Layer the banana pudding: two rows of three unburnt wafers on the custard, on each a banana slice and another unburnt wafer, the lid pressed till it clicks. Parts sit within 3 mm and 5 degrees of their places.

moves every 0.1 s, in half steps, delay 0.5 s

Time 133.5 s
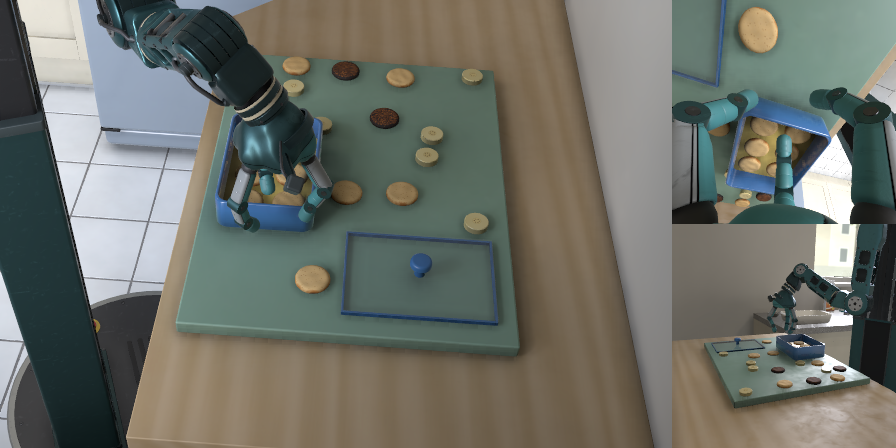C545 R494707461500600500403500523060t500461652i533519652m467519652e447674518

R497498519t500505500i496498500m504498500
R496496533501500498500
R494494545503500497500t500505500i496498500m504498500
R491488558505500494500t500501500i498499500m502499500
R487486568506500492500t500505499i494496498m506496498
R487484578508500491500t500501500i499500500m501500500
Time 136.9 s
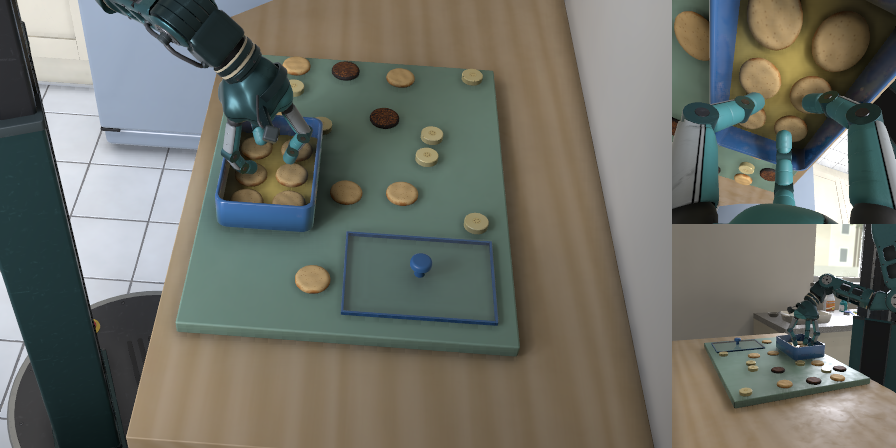C545 R490714495512599508403509524045t500468653i526515652m473515652e427669546

hold
hold
Ri504502502
R500498503
R499492502
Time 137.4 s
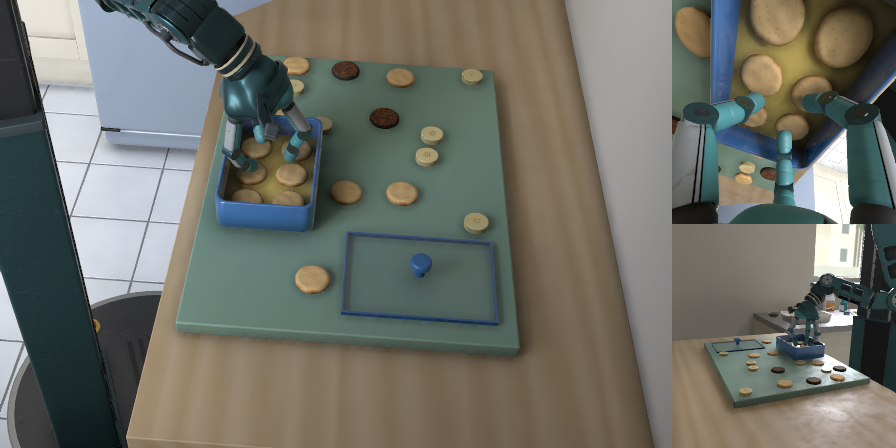C545 R490714495512599508403510524045t500468653i526515652m473515652e426669546

R499478502i504502501
R500464500i501500500
R500462500i498499499
R500468500
R500482500i498499499
hold
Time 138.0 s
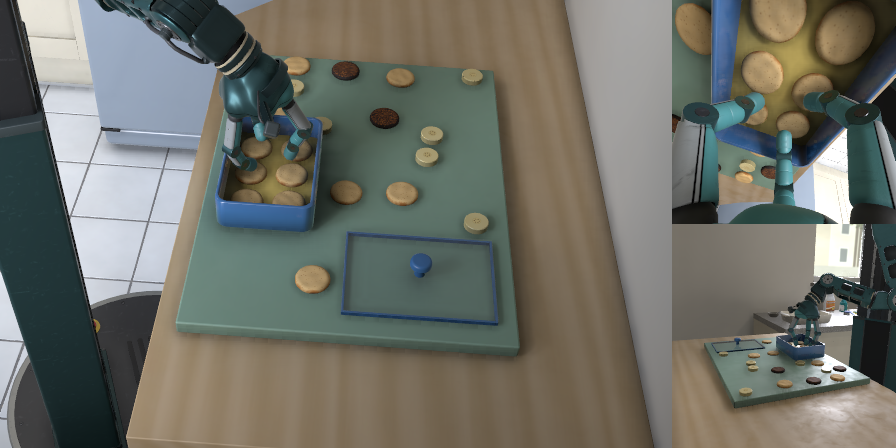C545 R490714496512599509403509524047t500468653i528516654m473515652e425668546

hold
R500500500497498500500
R500500500494494500500
R502498501492490501500
R502496501490488502500
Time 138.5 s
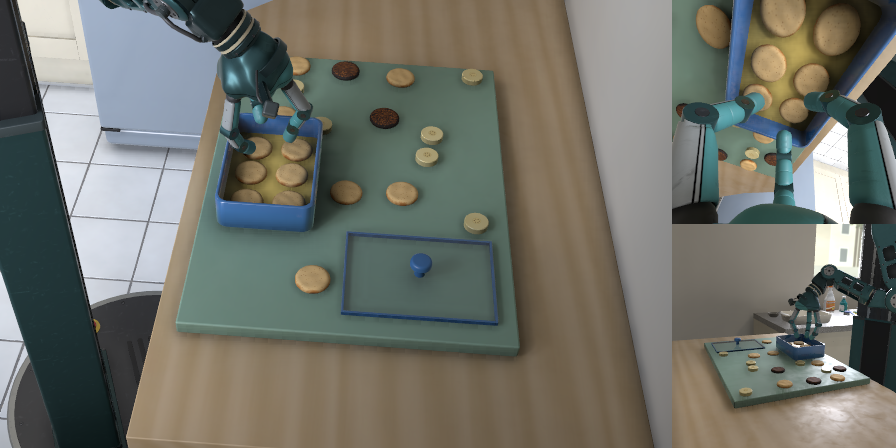C545 R490706496512599509403510524046t500468653i528516653m473515652e427669545

R500496503487484503500
R499496502485480503500
R500496503483480501500
R500498503483482501500
R499504502486484501500
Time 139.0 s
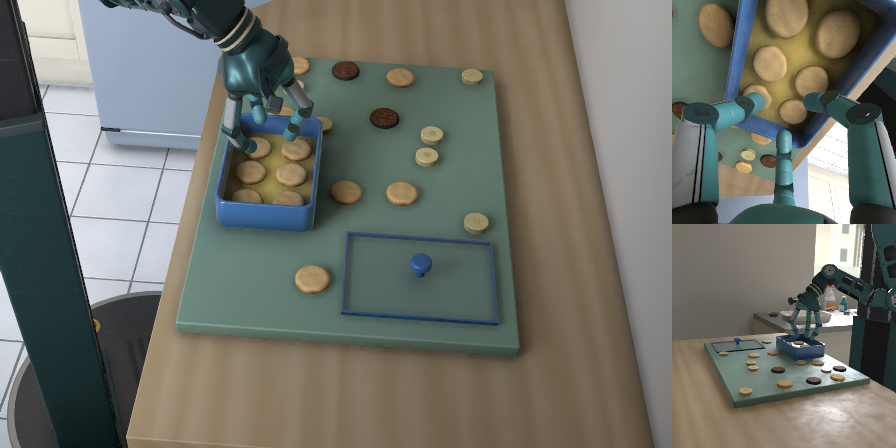C545 R490705496511599505402510519046t500468653i527516653m473515652e426669545

R499506502490488502500
R499508502493492502500
R502508501496494502500
R500506500
hold
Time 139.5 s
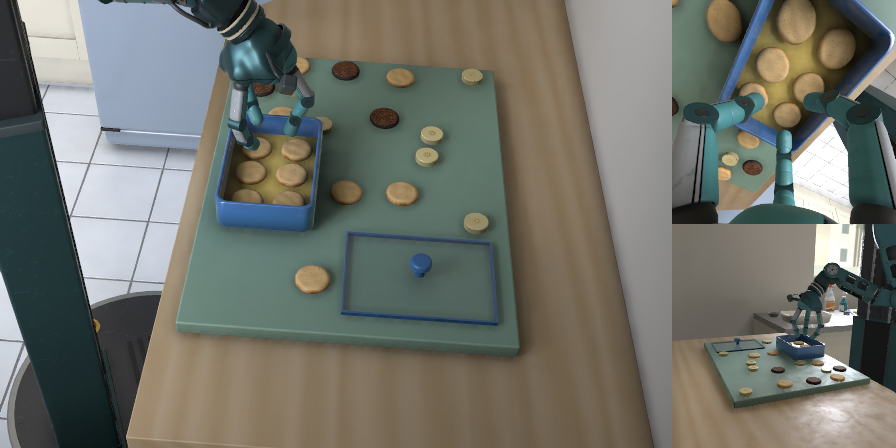C545 R490705496509599493400509501046t500468653i527516653m473515652e422668544

hold
hold
R502510501
R503520503
R503528503
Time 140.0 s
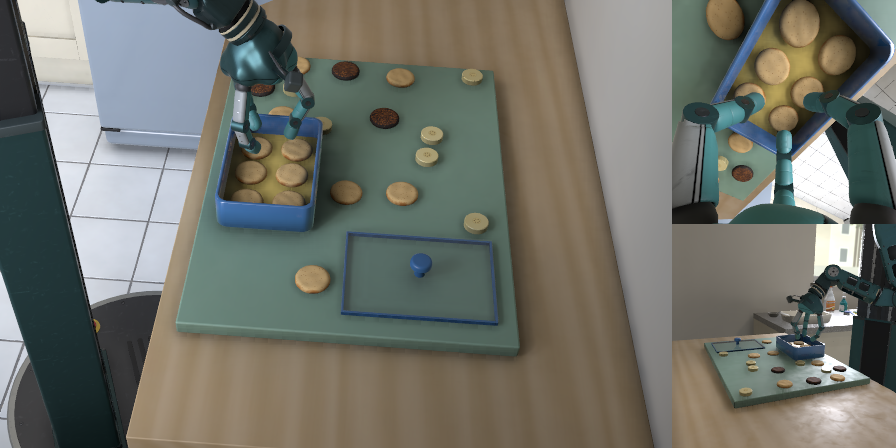C545 R490706496508599489400508495046t500468653i527516653m473515652e419667544

R502528501498500499500
R500526500
R499520502
R500514500
R500508500
hold
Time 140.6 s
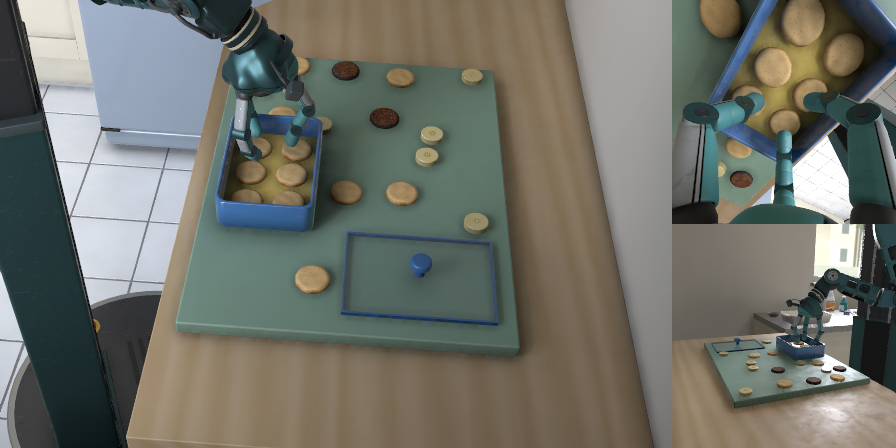C545 R490711497508599489400508495046t500468653i527516653m473515652e419667544

hold
R500504500m499501501
R500502503
R499502504m498501502
R499502504
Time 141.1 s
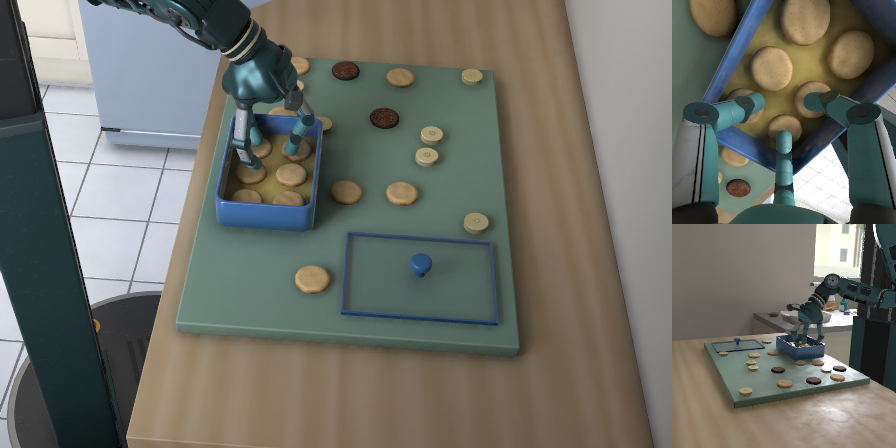C545 R490714497509599488400508495046t500468653i527516653m474515652e417666545

R498502506m496502502
R498502506
Rm495503502
Rm494503502
Rm494504503
Rm494504502
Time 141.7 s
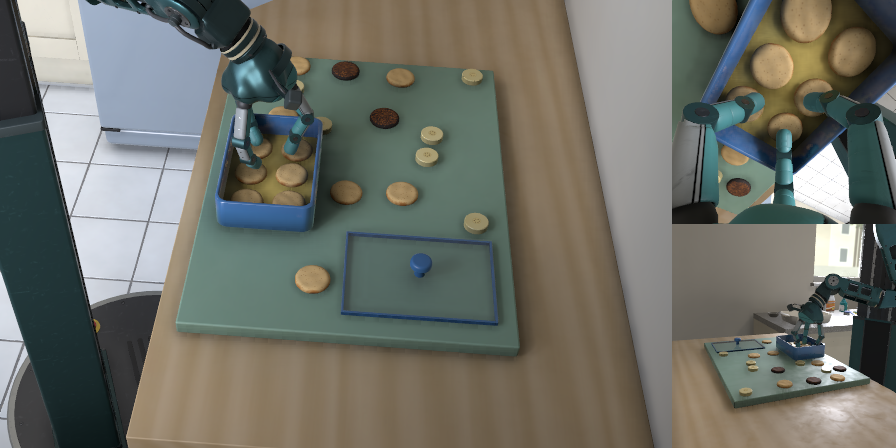C545 R490714498509599488400508495044t500468653i527516653m476514652e417666545

R500500500
R500492500m494504502
R500478500
R500462500m498501501
R500460500m503498499
R500468500
R500484500
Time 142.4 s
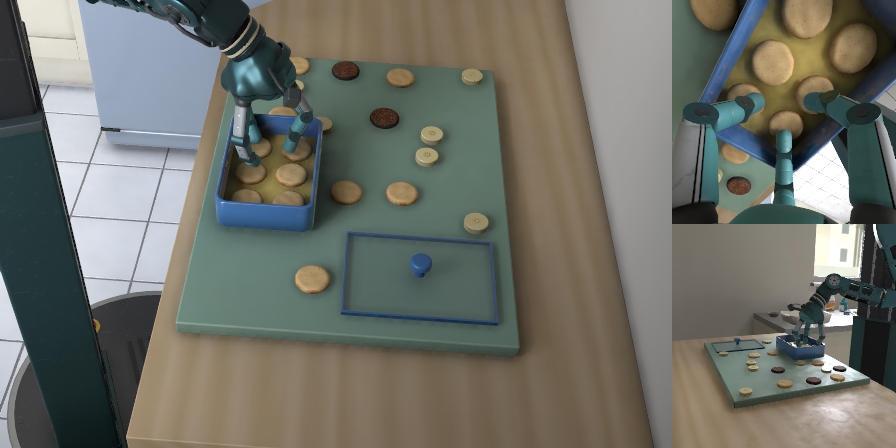C545 R490714498509599488400508495046t500468653i527516653m474515652e416666545

R500494500m502499499
hold
hold
R502510494
R505522488
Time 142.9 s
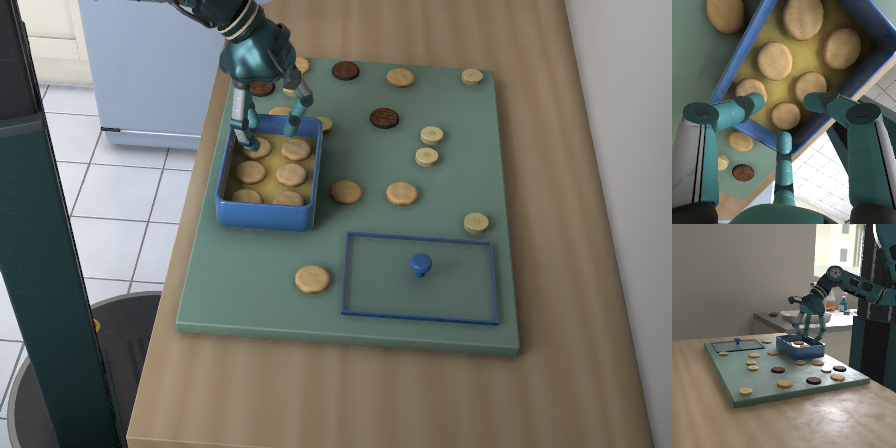C545 R489706498509599488400508495048t500468653i527516653m471517653e417666544

R505532491
R503534497
R500530500
R499522502
R499514502
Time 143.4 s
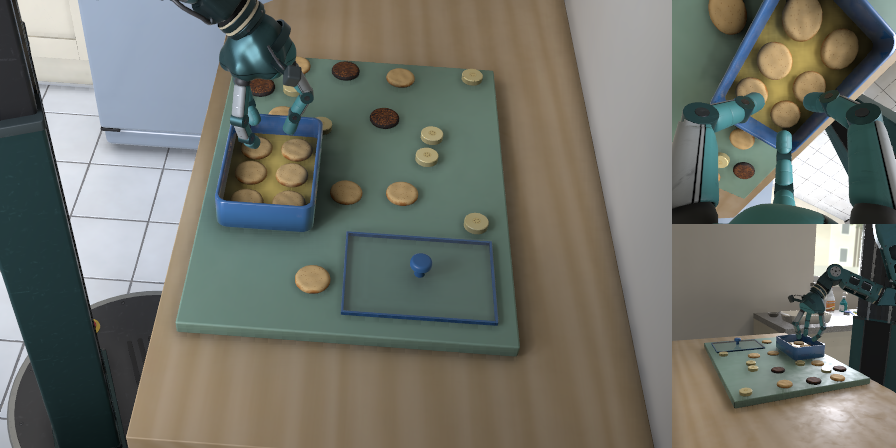C545 R490706498509599488400508495047t500468653i527516653m473516653e417667544

R500508500
hold
hold
R500504500
R500504503
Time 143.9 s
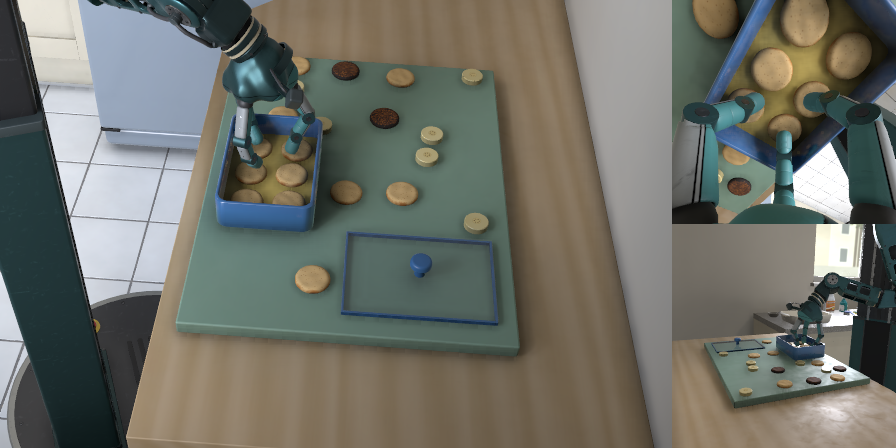C545 R490714497509599488400508495047t500468653i527516653m473516653e418667545

R499504504
R499504504m498501502
R499504504m497502502
R498502506
R499502504m494503503
hold
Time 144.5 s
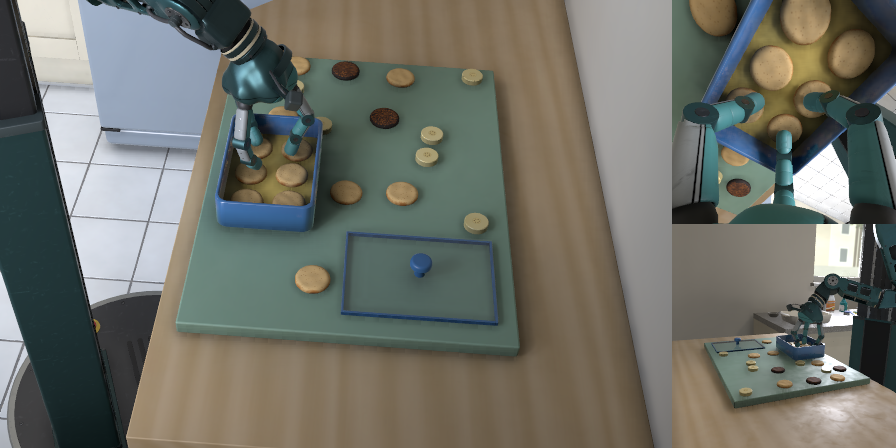C545 R490714497509599488400508495045t500468653i527516653m474515651e417666545

Rm493504503
hold
R500502500m493504503
R500498500m492504502
R500488500
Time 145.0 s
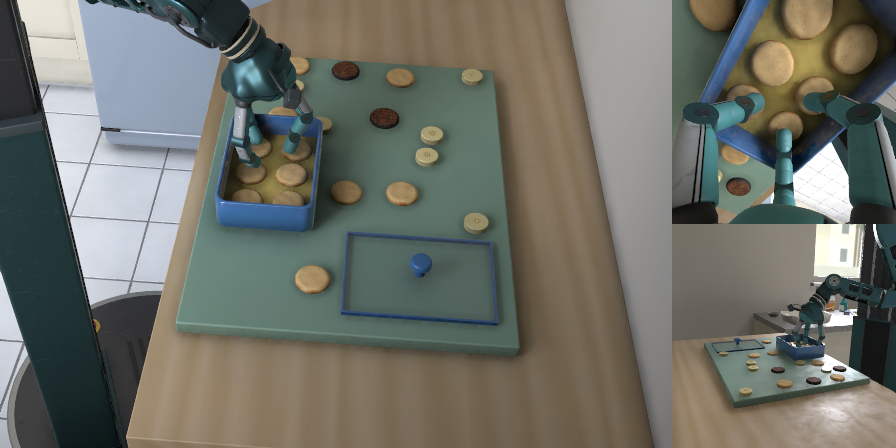C545 R490714498509599488400508495044t500468653i527516653m476514651e416666545

R500478500m493504501
R500466500m499500500
R500462500m504498499
R500468500
R500478500m504498499
R500490500
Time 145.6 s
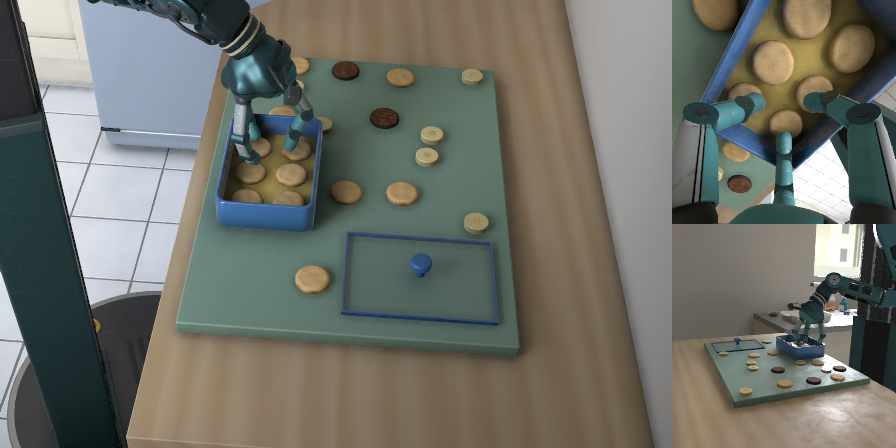C545 R490713498509599488400508495049t500468653i527516653m469518654e416666545

hold
R500500500
hold
R501500498
R502500494500500497500
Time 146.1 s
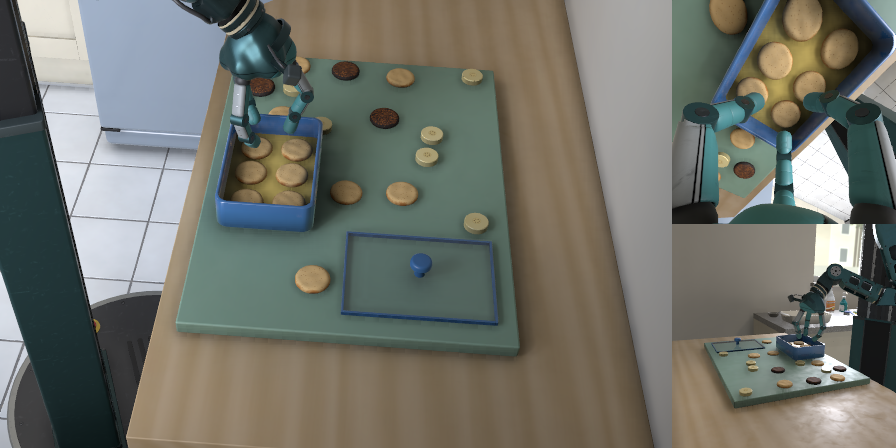C545 R490705498509599488400508495047t500468653i527516653m472516653e417667544

R506498487500500494500
R511496478499500492500
R514494470498500490500
R516498469498500490500
R513504472499500492500
R508508481500500494500
R505510491
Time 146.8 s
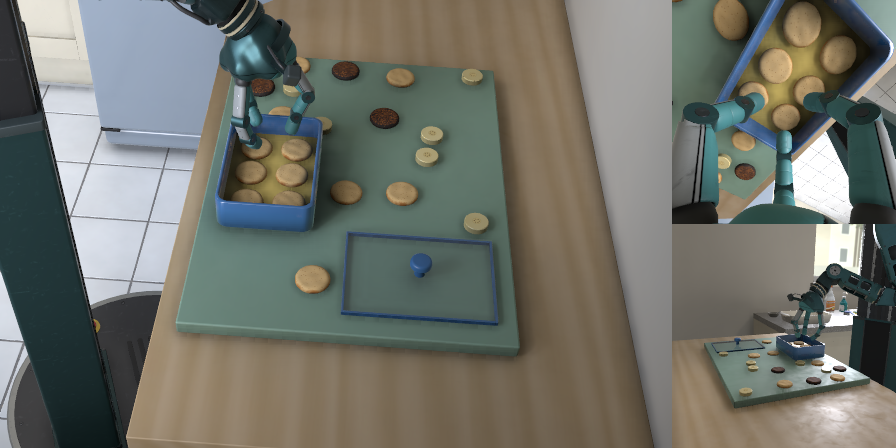C545 R490705496511599488401511495047t500468653i527516653m472516653e418667545

hold
R500502500498500499500
hold
hold
R502508501
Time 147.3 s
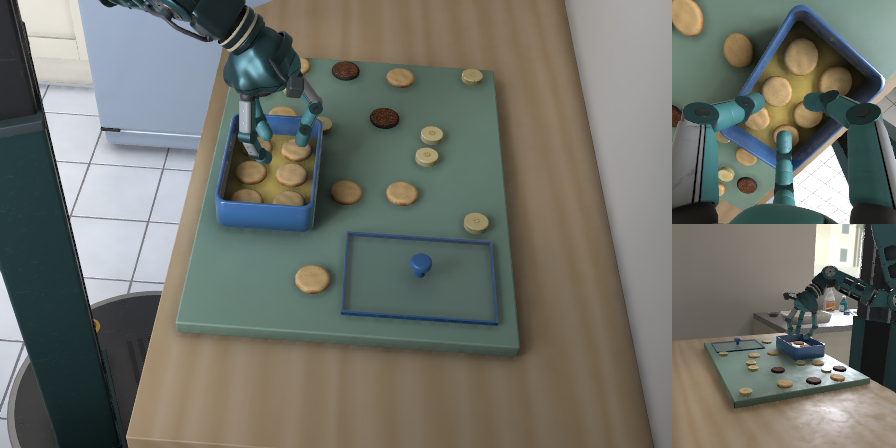C545 R494705490518597487402518495047t500468653i527516653m472516653e425669546

R500518503
R500528503
R500534500
R500532500
R500528500
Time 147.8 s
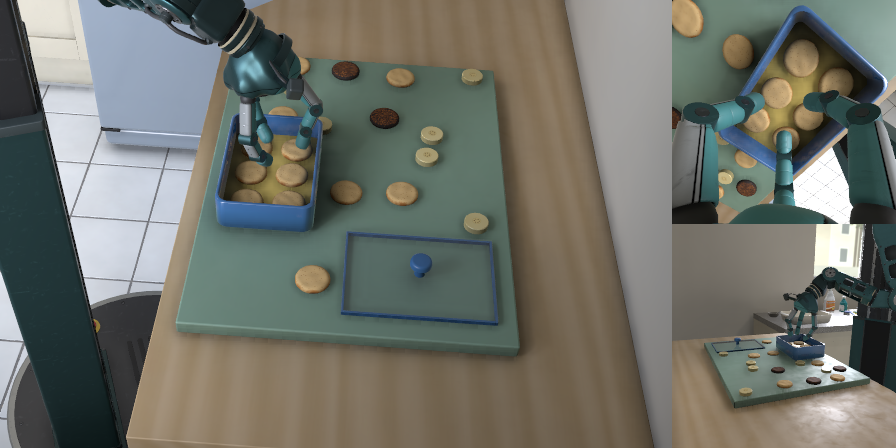C545 R494706490519597486402518495047t500468653i527516653m472516653e425668546

R500518500
R500512500
hold
hold
R499500502
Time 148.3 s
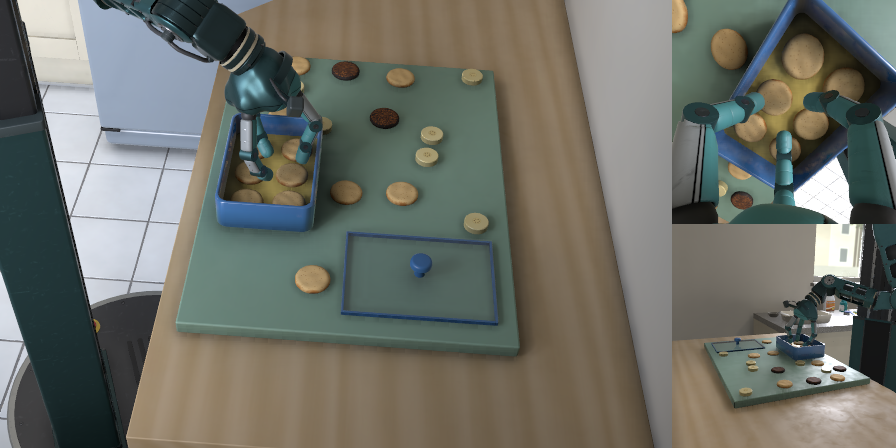C545 R494713490519597486402518495047t500468653i527516653m472516653e424668547

R497500503
R498500506
R498500506
R497500503
R497500503
hold
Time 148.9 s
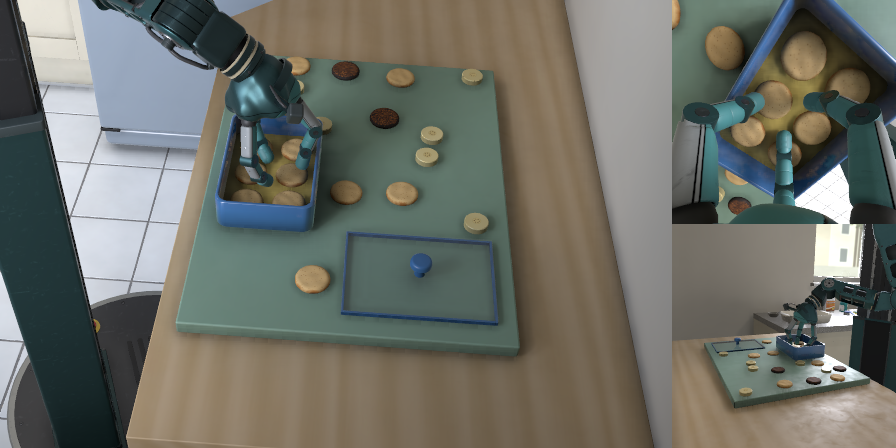C545 R494715490519597486402518495046t500468653i527516653m473516653e423668547

hold
hold
Rm500500499
hold
hold
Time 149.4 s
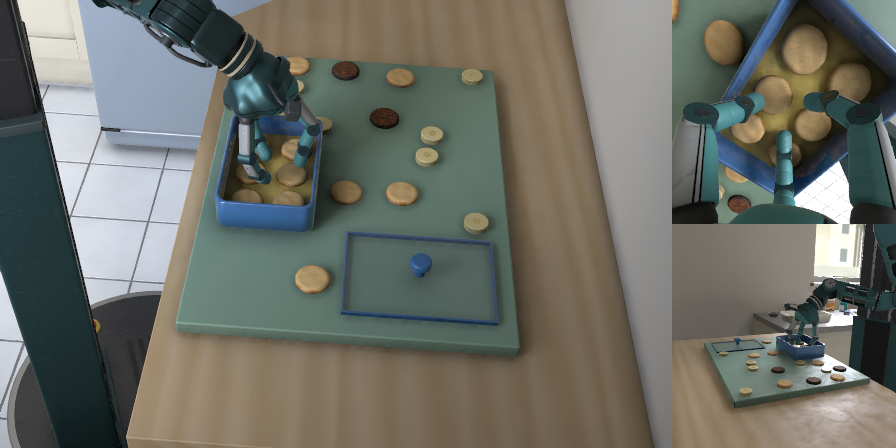C545 R493715491519597486402518495046t500468653i527516653m473516653e422667548

R503500497
R503498497m500500501
R503494497
R501488498
R501480498
R500472497
R501464496
R501462498
R501468498
R501478498
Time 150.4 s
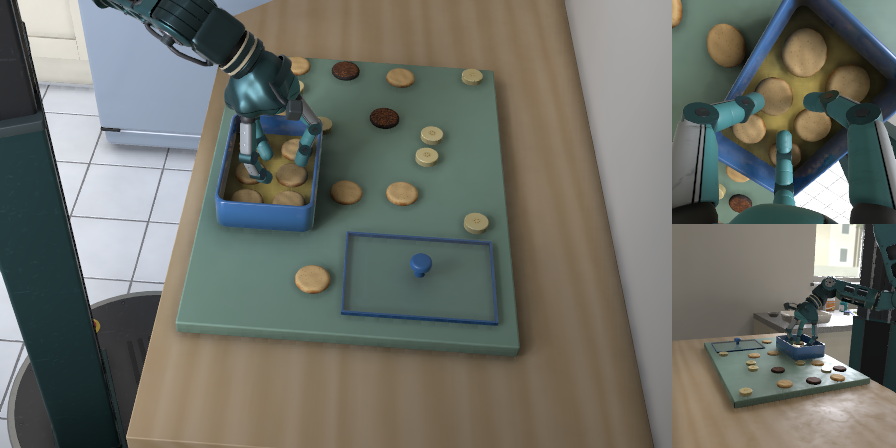C545 R494714491519597486402518495046t500468653i527516653m473516653e423667548

hold
hold
R500500500
hold
hold
